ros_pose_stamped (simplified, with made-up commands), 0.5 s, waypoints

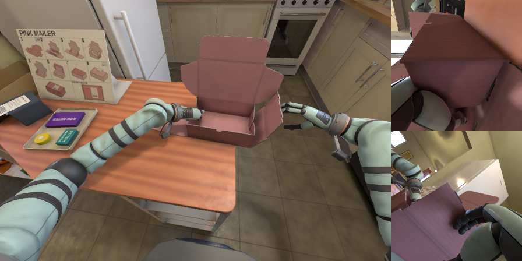R 566 -213 895, 37 64 -67, 25 63 74, 57, tips 13 4 105, 18 73 106, 4 74 105. L 619 80 824, 67 -12 -73, -6 98 -21, 0, tips 10 -34 103, 18 -42 106, 2 -44 104. Base. Head 9 38. Camera 199 12 1263, 61 12 -78, 14 -99 -4
right_pose: {position: {x: 0.5661, y: -0.2135, z: 0.8955}, orientation: {x: 0.193, y: 0.893, z: 0.387, w: 0.122}}
right_gripper: {position: 0.0566}
right_thumb: {thumb_x: 0.0126, thumb_y: 0.0044, thumb_z: 0.1046}
right_index: {index_x: 0.0177, index_y: 0.0729, index_z: 0.1056}
right_middle: {middle_x: 0.0036, middle_y: 0.0743, middle_z: 0.1054}
left_pose: {position: {x: 0.6188, y: 0.0803, z: 0.8238}, orientation: {x: -0.064, y: 0.928, z: -0.089, w: 0.356}}
left_gripper: {position: 0.0000}
left_thumb: {thumb_x: 0.0097, thumb_y: -0.0339, thumb_z: 0.1028}
left_index: {index_x: 0.0180, index_y: -0.0423, index_z: 0.1055}
left_middle: {middle_x: 0.0016, middle_y: -0.0435, middle_z: 0.1042}
base: {forward: 0.0000, left: 0.0000, turn_left: 0.000}
head: {pan: 0.149, tilt: 0.663}

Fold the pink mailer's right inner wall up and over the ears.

right_pose: {position: {x: 0.5853, y: -0.1695, z: 0.9075}, orientation: {x: 0.147, y: 0.900, z: 0.394, w: 0.117}}
right_gripper: {position: 0.0569}
right_thumb: {thumb_x: 0.0126, thumb_y: 0.0045, thumb_z: 0.1046}
right_index: {index_x: 0.0176, index_y: 0.0742, index_z: 0.1050}
right_middle: {middle_x: 0.0031, middle_y: 0.0748, middle_z: 0.1054}
left_pose: {position: {x: 0.6203, y: 0.0817, z: 0.8148}, orientation: {x: -0.065, y: 0.928, z: -0.091, w: 0.356}}
left_thumb: {thumb_x: 0.0173, thumb_y: -0.0641, thumb_z: 0.0853}
left_index: {index_x: 0.0146, index_y: -0.0188, index_z: 0.0923}
left_middle: {middle_x: 0.0040, middle_y: -0.0337, middle_z: 0.0989}
base: {forward: 0.0001, left: 0.0000, turn_left: 0.000}
